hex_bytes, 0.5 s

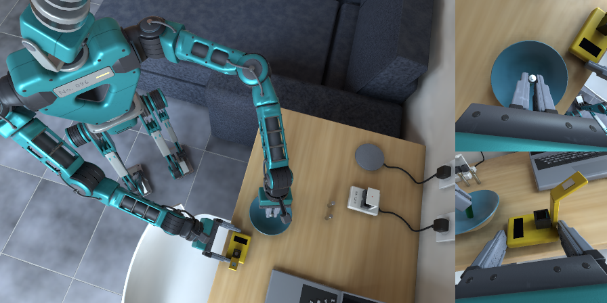R 13 1026 64, 85 45 -28, -31 0 -95, 89. L 143 995 165, 1 96 -30, -100 0 -4, 13. Camera 1047, 0 93 35, 100 0 0

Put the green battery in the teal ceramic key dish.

8008018008008008002B97FD7FD80E8037E57FDA38
